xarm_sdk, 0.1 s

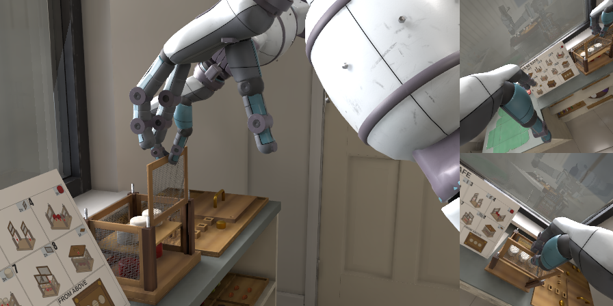R 696 135 276, 5 1 -100, 100 1 5, 0, tips 21 48 153, 34 68 154, 9 67 154. L 459 546 411, 0 1 -100, -100 2 0, 119, tips 21 14 152, 30 -130 154, 6 -130 154. Base. Camera 230 1171 543, 30 -93 -23, -95 -31 0
right.set_servo_cartesian([696.1, 135.1, 276.4, 176.9, -0.4, 90.5])
right.set_gripper_position(0)
right.move_thumb(21.0, 47.9, 153.3)
right.move_index(33.6, 68.0, 154.4)
right.move_middle(8.7, 66.7, 154.3)
left.set_servo_cartesian([459.3, 546.4, 410.5, 179.9, 0.4, -91.3])
left.set_gripper_position(850)
left.move_thumb(21.4, 13.5, 151.9)
left.move_index(29.9, -129.6, 153.6)
left.move_middle(5.8, -130.1, 154.5)
base.move(0.0, 0.0, 0.0)

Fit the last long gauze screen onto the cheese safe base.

right.set_servo_cartesian([695.8, 135.0, 241.3, 177.0, -0.4, 90.5])
right.move_thumb(21.6, 61.3, 148.5)
right.move_index(32.4, 62.3, 152.6)
right.move_middle(8.2, 59.4, 150.9)
left.set_servo_cartesian([459.5, 546.2, 410.4, 179.9, 0.4, -91.3])
base.move(0.0, 0.1, 0.0)
